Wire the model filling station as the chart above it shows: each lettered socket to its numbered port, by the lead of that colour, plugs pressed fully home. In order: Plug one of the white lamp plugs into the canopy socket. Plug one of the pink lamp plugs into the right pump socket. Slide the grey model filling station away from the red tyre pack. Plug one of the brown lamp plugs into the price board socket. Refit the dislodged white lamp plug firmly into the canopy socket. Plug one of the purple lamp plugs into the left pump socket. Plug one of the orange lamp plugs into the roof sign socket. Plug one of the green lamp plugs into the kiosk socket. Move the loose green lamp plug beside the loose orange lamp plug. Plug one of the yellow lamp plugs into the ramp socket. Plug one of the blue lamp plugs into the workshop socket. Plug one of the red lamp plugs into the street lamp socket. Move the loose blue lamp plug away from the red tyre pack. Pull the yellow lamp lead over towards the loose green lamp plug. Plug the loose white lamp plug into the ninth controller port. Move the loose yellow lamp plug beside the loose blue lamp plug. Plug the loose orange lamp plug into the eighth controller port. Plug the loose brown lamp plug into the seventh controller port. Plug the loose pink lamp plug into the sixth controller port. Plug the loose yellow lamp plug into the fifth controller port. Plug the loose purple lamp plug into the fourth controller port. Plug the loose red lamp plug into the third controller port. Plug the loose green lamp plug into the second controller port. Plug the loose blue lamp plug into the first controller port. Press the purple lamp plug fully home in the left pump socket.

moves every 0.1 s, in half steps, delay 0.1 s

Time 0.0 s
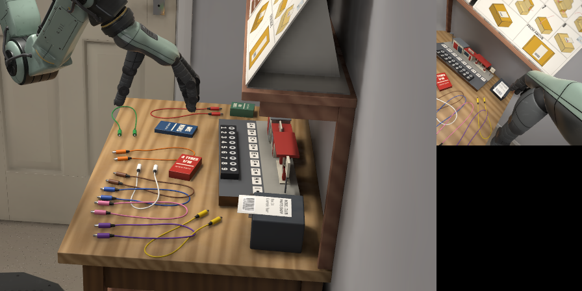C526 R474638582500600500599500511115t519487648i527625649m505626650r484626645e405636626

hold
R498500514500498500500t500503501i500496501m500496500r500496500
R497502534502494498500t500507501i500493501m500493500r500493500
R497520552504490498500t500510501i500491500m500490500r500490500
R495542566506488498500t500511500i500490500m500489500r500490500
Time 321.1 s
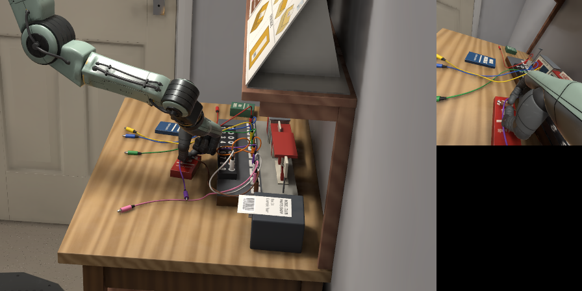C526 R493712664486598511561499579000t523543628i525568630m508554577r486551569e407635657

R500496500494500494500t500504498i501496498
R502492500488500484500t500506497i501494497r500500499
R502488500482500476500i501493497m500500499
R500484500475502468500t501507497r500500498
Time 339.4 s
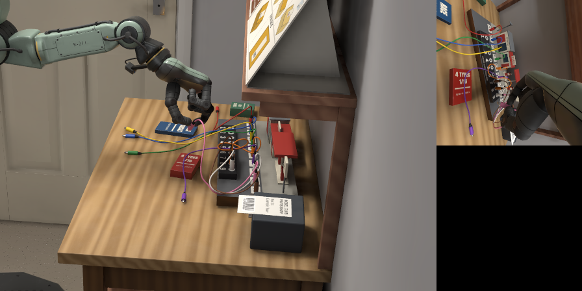C526 R496679644520579442593504537000t523542629i526564631m508554576r486551568e372642668

R563512565476508488500
R565520561476506488500
R561536549478504488500
R551548533480502490500
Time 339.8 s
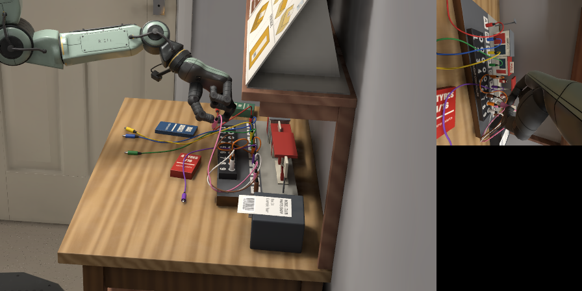C526 R509682657522565428595501530000t523542629i526564631m508554576r486551568e383641670

R534550513486498494500
R516544498
R504528494500498498500
R500510496
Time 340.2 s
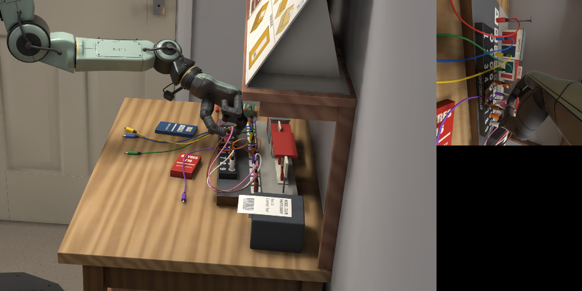C526 R516692659524558422595500530000t523542629i526564631m508554576r486551568e391640673

hold
hold
R500512500
R500522502
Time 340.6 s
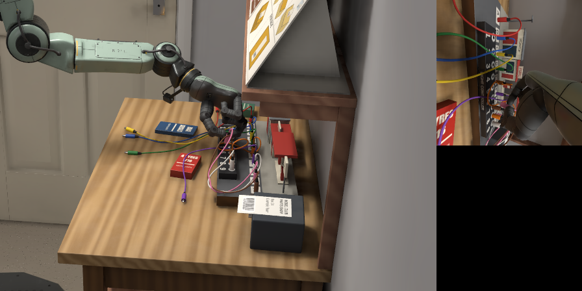C526 R516694659525558422595500531000t523542629i526564631m508554576r486551568e391640673

R500522502
R500516504
R500510512
R498504522t501507497i501491494
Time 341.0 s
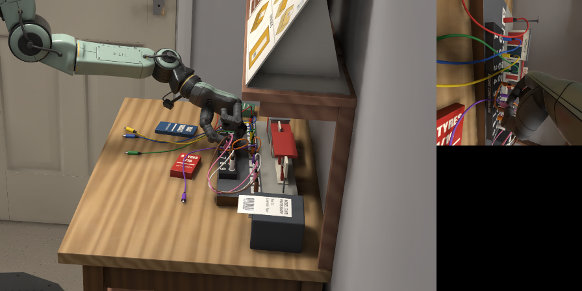C526 R516697659525558422595500530000t523542629i526564631m508554576r486551568e392639673

R501500532
R503498532
R504490520
R506480502
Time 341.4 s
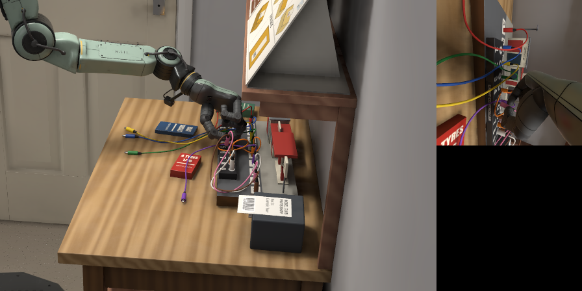C526 R516697666525558422595500531000t523542629i525564631m508554576r486551568e394639675

R512476482
R517478466
R515488462
R511498468
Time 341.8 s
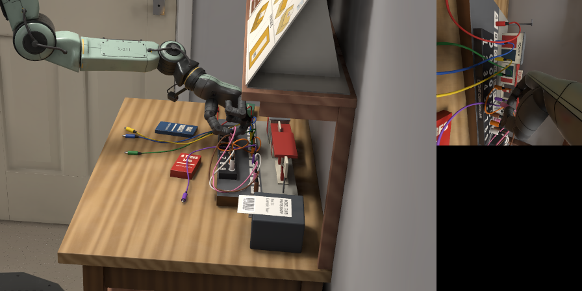C526 R519692660525558423595500531000t523542629i525564631m508554576r486551568e395639674

R506500484
hold
R498500500
hold
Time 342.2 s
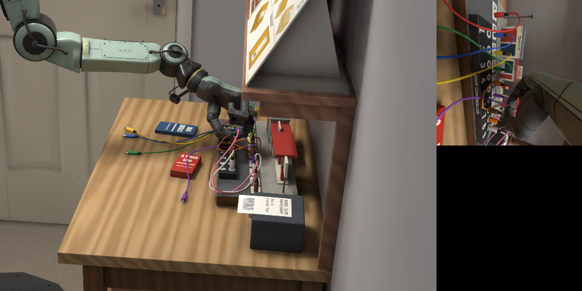C526 R520692658525558422595500531000t523542629i525564631m508554576r486551568e395639673

hold
R496508494t501506498i502492495
R490516490t500506498
R492520494
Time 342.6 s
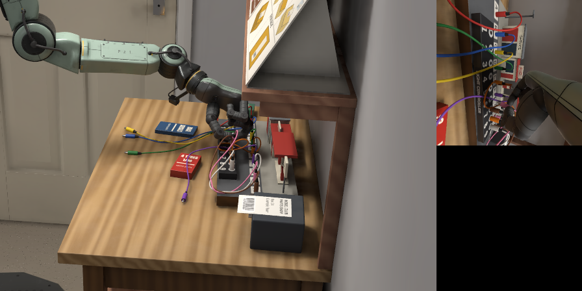C526 R519694657525558422595500531000t523541629i526564631m508554576r486551568e394639673

R496518498i501493495
R500514500t500506498
R502510500
R502504502t500505498
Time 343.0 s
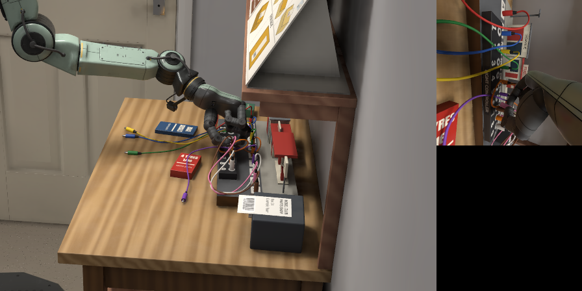C526 R519697656525558422595500531000t523541629i525564631m508554576r486551568e394639673

R502500506
R504500508
R504502506
R502502504
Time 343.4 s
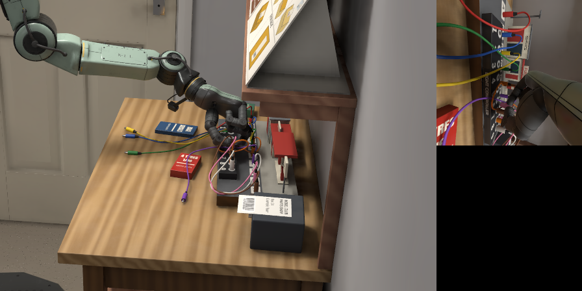C526 R519698657525558422595500531000t523541629i525564631m508554576r486551568e395639673

hold
R498502500
R498502502
hold
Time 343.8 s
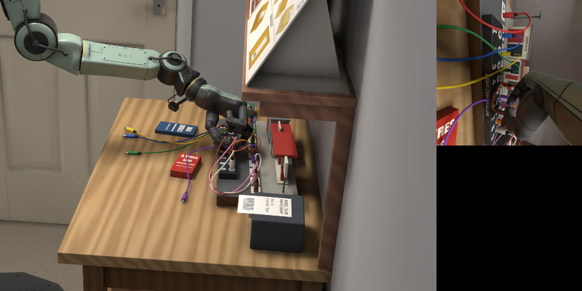C526 R519698658525558422595500531000t523541629i525564631m508554576r486551568e396639674

R498502504
R498502506
R498502508
R496502510
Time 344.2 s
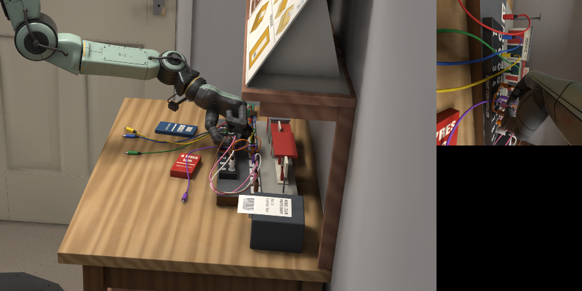C526 R519698659525558422595500531000t522541629i525564631m508554576r486551568e396639674

R496500510
R498500508
hold
hold
